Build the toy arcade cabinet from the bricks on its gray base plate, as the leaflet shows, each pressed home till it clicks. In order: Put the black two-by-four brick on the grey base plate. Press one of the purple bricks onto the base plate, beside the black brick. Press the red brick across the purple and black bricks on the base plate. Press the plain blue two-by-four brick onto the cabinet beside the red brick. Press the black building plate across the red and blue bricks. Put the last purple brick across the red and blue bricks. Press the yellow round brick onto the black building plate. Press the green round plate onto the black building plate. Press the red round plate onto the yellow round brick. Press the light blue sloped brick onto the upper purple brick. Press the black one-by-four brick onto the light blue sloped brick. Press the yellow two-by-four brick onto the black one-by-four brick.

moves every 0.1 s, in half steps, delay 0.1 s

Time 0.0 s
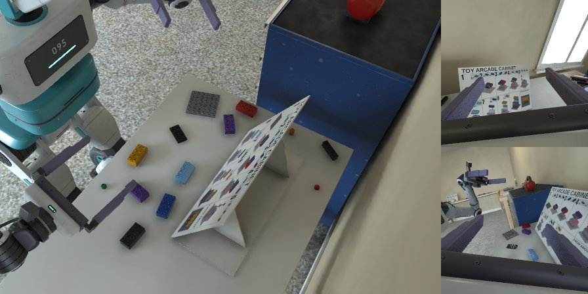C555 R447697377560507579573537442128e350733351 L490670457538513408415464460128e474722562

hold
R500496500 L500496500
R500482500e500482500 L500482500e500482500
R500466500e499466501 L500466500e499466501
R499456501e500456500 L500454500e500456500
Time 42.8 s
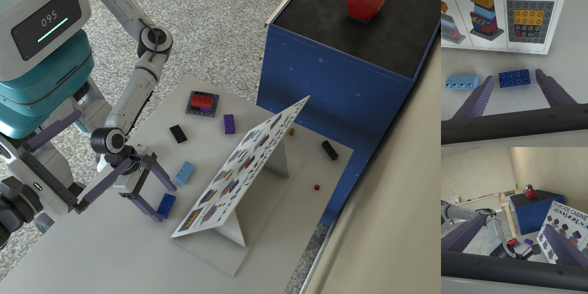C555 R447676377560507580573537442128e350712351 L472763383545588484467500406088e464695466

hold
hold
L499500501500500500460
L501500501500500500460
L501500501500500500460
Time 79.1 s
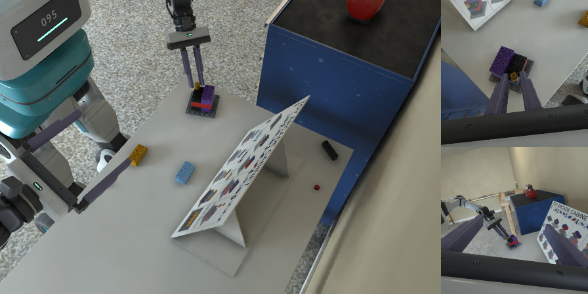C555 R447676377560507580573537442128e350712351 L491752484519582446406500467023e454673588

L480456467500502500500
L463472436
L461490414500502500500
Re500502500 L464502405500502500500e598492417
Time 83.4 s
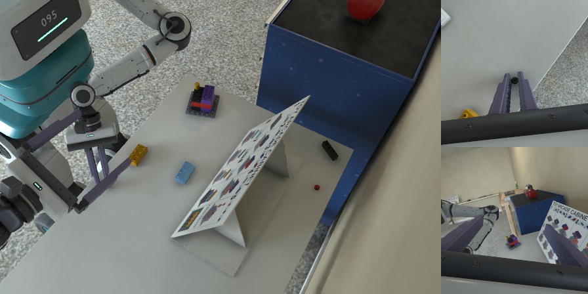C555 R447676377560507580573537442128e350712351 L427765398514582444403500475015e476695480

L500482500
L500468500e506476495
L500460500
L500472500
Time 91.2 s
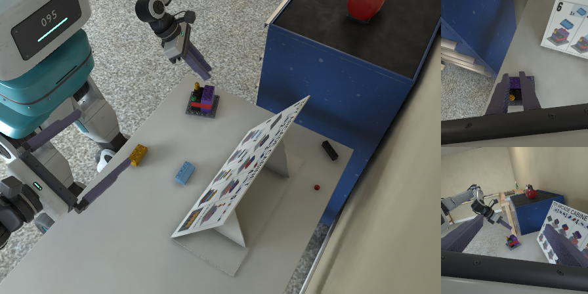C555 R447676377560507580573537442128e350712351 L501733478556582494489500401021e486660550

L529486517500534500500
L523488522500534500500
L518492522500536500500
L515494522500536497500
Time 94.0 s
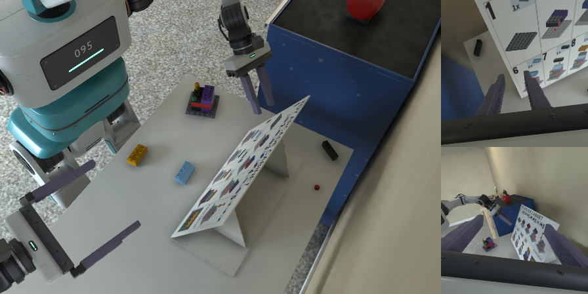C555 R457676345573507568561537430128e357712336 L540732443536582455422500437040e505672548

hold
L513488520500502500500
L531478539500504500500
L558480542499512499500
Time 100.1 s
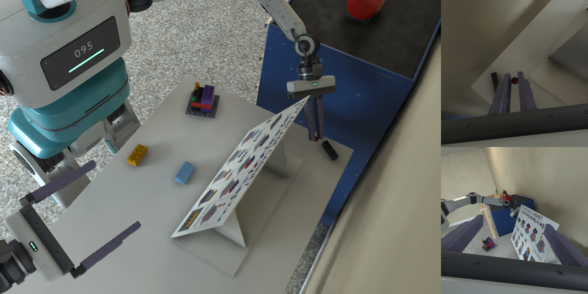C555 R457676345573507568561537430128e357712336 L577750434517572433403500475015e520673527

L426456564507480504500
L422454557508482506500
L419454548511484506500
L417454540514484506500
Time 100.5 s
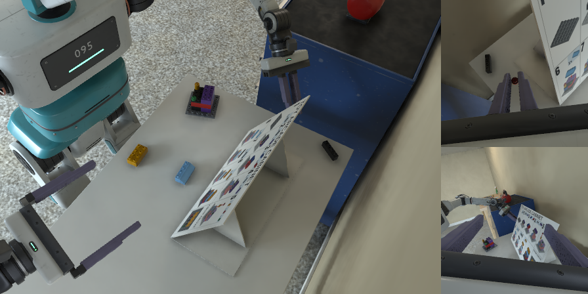C555 R457676345573507568561537430128e357712336 L561739447525576440408500461015e505672547

L421466521514486506500
L429480503511488506500
L450496487
L470508479504498502500
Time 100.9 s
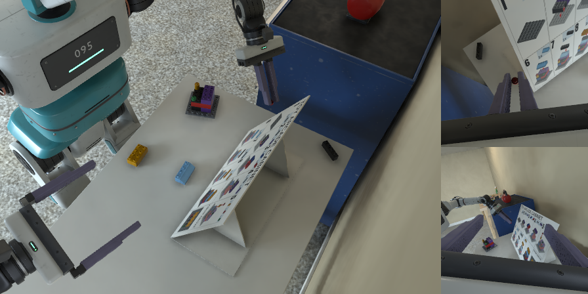C555 R457676344573507568561537430128e357712336 L544733450528581448413500451015e496675555

L485510484
hold
hold
hold
B499500500
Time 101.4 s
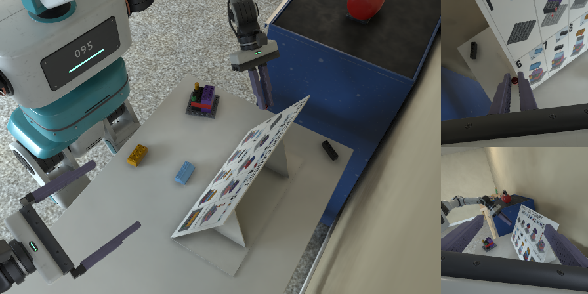C555 R457676345573507568561537430128e357712336 L542734448528582450413500451015e499674553

B491500500
B477500500
B464500500
B460500500
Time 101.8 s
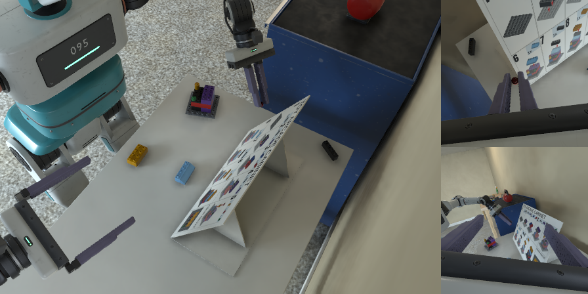C555 R453676348573507568561537430128e354712339 L537734452528582450413500451015e496674556

B468500500
B484500500
hold
hold
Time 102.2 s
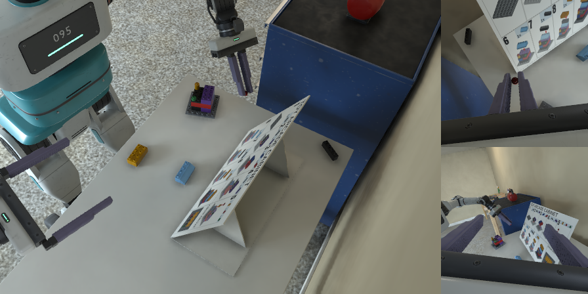C555 R443675357573507568561536430128e343712348 L528734460528581449413500451015e485674565

hold
hold
hold
hold
L484486509500508500500
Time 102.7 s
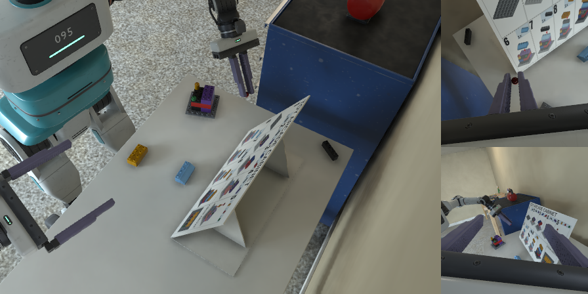C555 R444676356573507568561537430128e344712348 L529734459528582450413500451015e486674564

L464476520500518500500
L448480529500526500500
L439490535500532500500
L436498537501534501500
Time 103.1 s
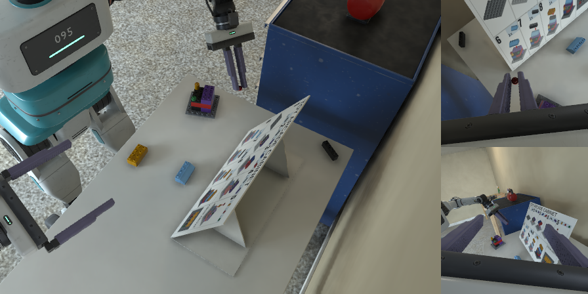C555 R444676356573507568561537430128e344712348 L522730463522582447408500462015e479676569

L435502539501536501500e442524526
L435506539500536500500
L435510539499534501500
L435518539501534501500
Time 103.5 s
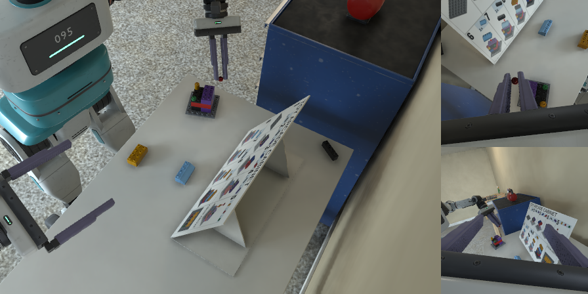C555 R444676356573507568561537430128e344712348 L507730472508582443401501488015e465680576

L438524539501534501500e451512512
L444536536501530501500e456512508
L455544528500526500500
L474538516
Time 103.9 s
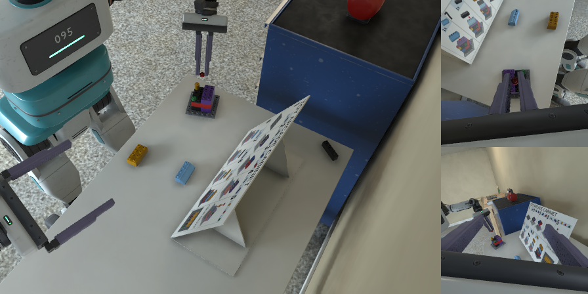C555 R444676356573507568561537430128e344712348 L493736480493582443401500512015e453683579

L493528507503504500500
L501518501
L501512499500500500500
L500508500
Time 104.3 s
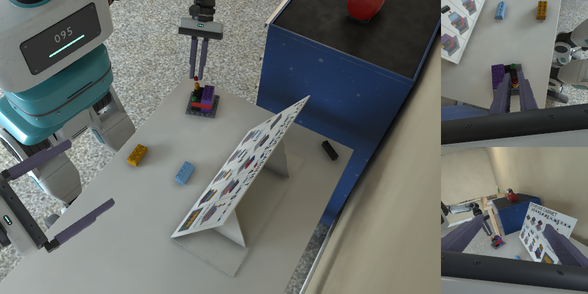C555 R444676356573507568561537430128e344711348 L490743482489582444402500519015e451682579

L500506500
L500504500
L500504500
hold
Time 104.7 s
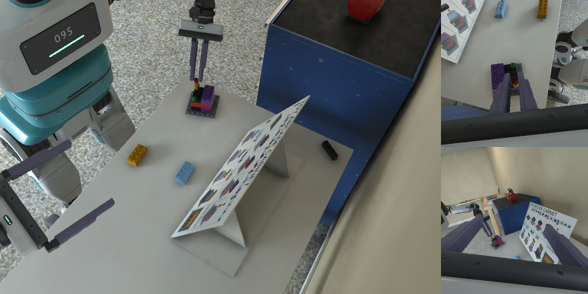C555 R444676356573507568561537430128e344711348 L490744482489582444402500518015e451682579

hold
hold
L503502500
L504502502
L503504503
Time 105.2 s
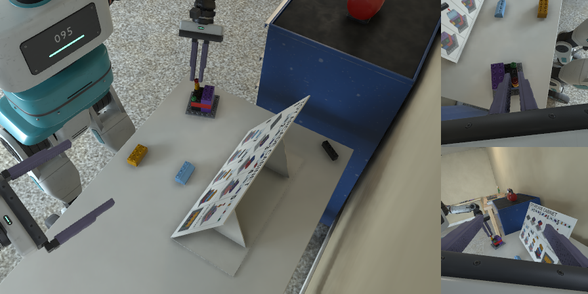C555 R444676356573507568561537430128e344711348 L491745482489582444402500518015e451682579

L501506501
L500508500
L500508500
L500508500
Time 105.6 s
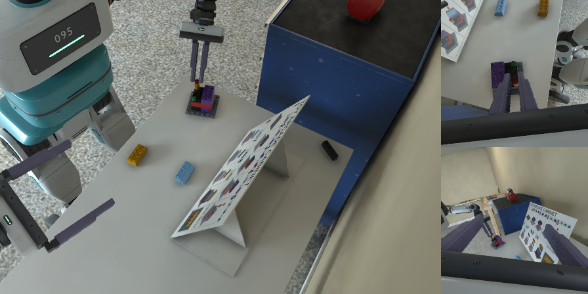C555 R444676356573507568561537430128e344711348 L491746482489582444402500518015e452682579

L500510500
L500514500
L500514500e501506499
hold
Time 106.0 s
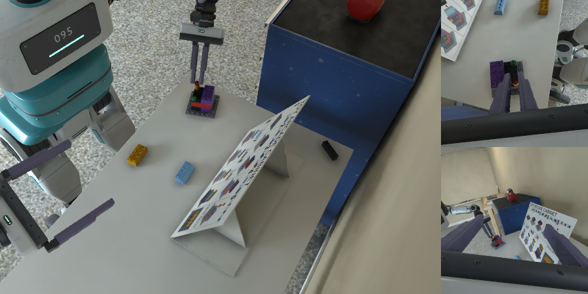C555 R444676356573507568561537430128e344711348 L491748482489582443402500518015e452682579

hold
L500508500
L500504500
hold
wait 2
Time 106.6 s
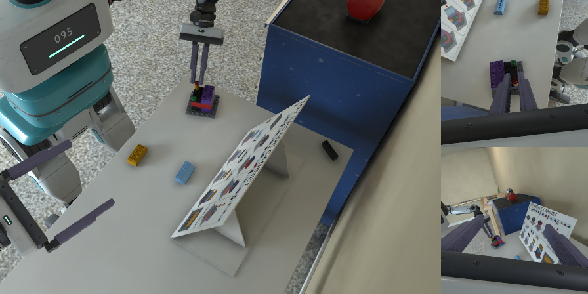C555 R444676356573507568561537430128e344712348 L491748482489582443402500518015e452682579

L500504500500500500510
L500504500500500500506
hold
hold
L500500500
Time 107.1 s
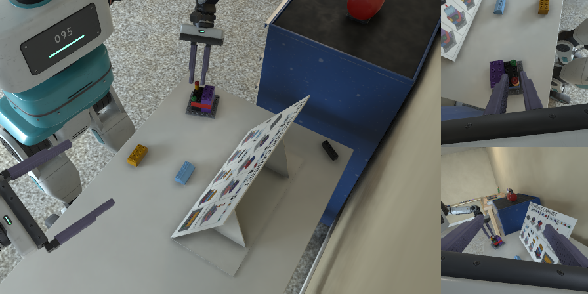C555 R444676356573507568561537430128e344712348 L491748482489582443402500518025e452682579

hold
L500496500
L500482500
L502470496503498500500
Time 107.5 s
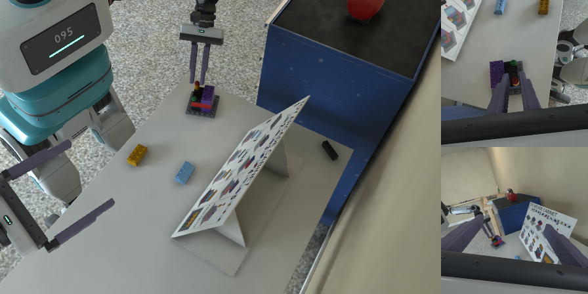C555 R444676356573507568561537430128e344712348 L491747482489582443402500518021e452682579

L511470473506486500500
L523480451507474499500e554490488
L536494436510468499500e587486476
L542504425511466500500e618478456
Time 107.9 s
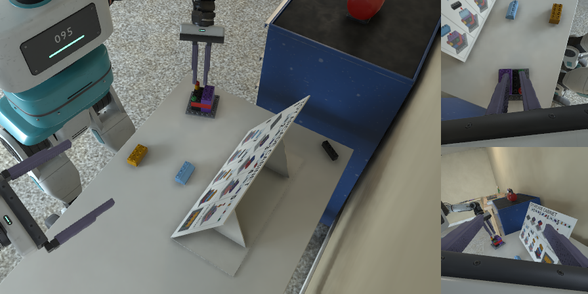C555 R444676356573507568561537430128e344712348 L494742475497584447400500505021e458681578

L536508415511464500500
L523508410511464500540
L503506410510464502540
L487502413510464502540
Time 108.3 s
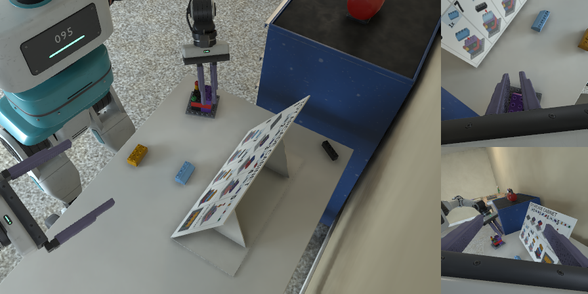C555 R444676356573507568561537430128e344712348 L501744456509589456402500479021e487674563

L472500423508462503540
L458500435508462503540e575464364
L451500453510464505540e554466367
L452500463510464507523
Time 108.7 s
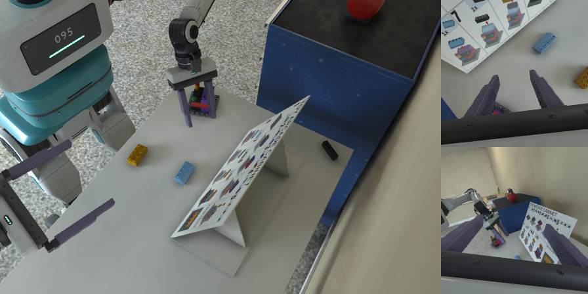C555 R444676356573507568561537430128e344712348 L494744440518592466412501453074e508665534

L466506458508464509500
L484512444507464507500
L491516435508464509500
L490520433508466509500
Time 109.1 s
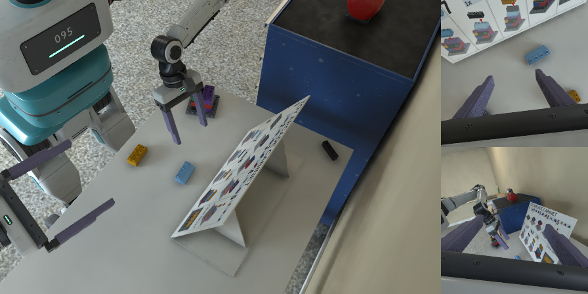C555 R444676356573507568561537430128e344712348 L487746429521595478428500431087e514662507

L490522433507466507500
L490526433505466509500e483514409
L491538440504470507500e484520427
L493546454503478506500e486528447
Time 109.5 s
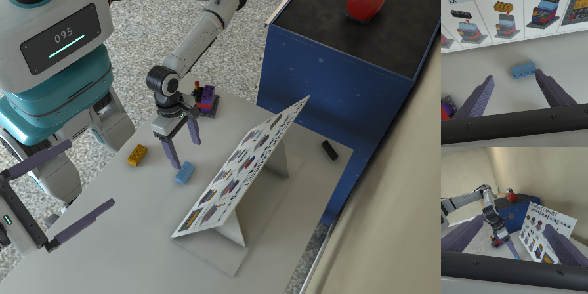C555 R444676356573507568561537430128e344711348 L485751414519598489448500414087e512665485

L497538476501488504500
L500522492
L500510500
hold
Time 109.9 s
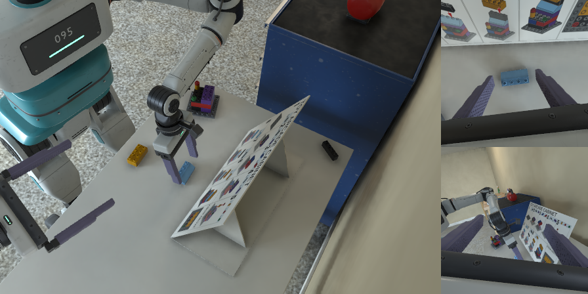C555 R444676356573507568561537430128e344712348 L484758410517598492456501410087e510670477

hold
hold
L503520500
L503538500
L500534500
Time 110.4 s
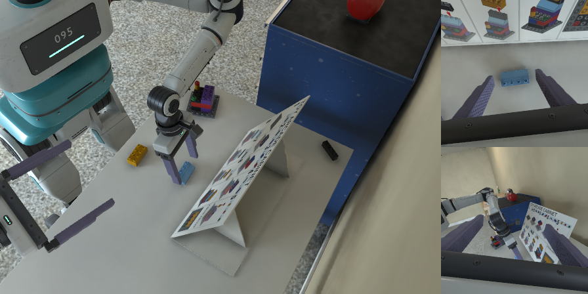C555 R444676356573507568561537430128e344712348 L485760410517598492455500410087e510671477

L500522500
L500512500
hold
hold
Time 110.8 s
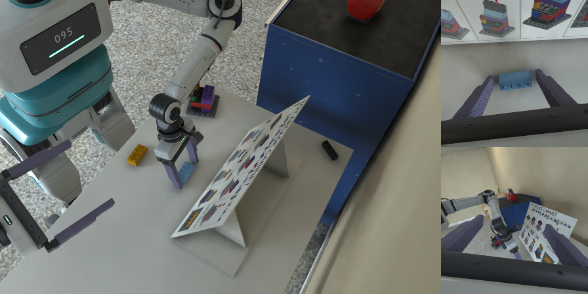C555 R444676356573507568561537430128e344712348 L485766410517598492455500410087e510674476

L500500500500498500460
L500500500500498500460
L500500500500500500460
L500500500500500500460
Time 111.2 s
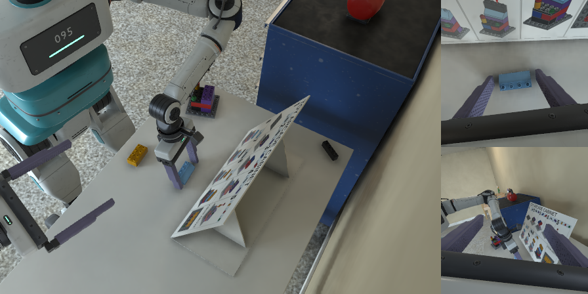C555 R444676356573507568561537430128e344712348 L485766410517598492456500410079e510674476

L500500500500500500460
L500500500500500500490
L500498500500500500490
L500492500500500500490
L500484500
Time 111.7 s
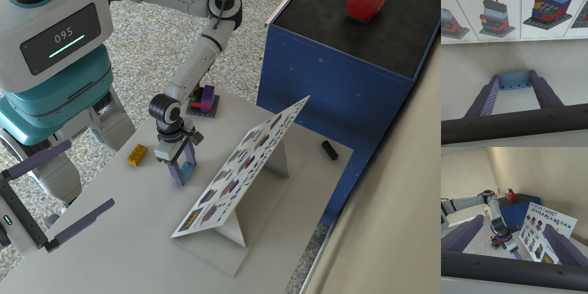C555 R444676356573507568561537430128e344712348 L485766410517598492456500410063e510674476

L499468501
L500458500
L501472499
L500492500
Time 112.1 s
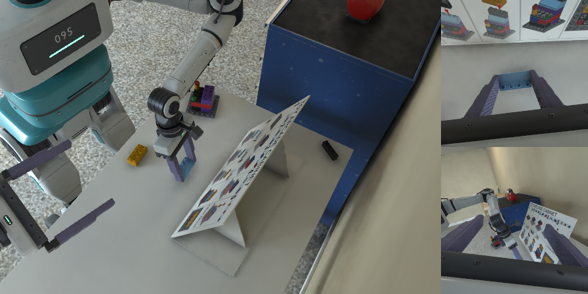C555 R444676356573507568561537430128e344712348 L485759410517598492456500410063e510671477

hold
hold
L501484507500510500500
L504468513500520500500
